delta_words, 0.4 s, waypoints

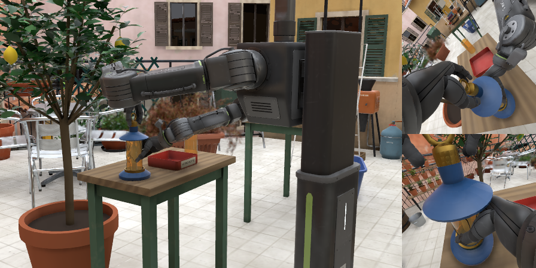R -240 374 1590, -68 64 -37, -48 0 88, 64, tips 13 4 105, 17 80 107, 3 81 105, -10 80 102, -23 80 89. L -239 245 1588, 0 100 0, -37 0 -93, 44, tips 13 -11 104, 20 -68 105, 5 -68 106, -8 -34 56, -17 -33 50. Base. Camera 448, 0 18 98, 100 0 0

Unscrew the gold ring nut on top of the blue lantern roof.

R right 0 open 12t500492499i501505497m500502500r500502500l500502499 L right 1 up 1 close 1t500500500i500500500m500500500r500500500l500500499 B500500500
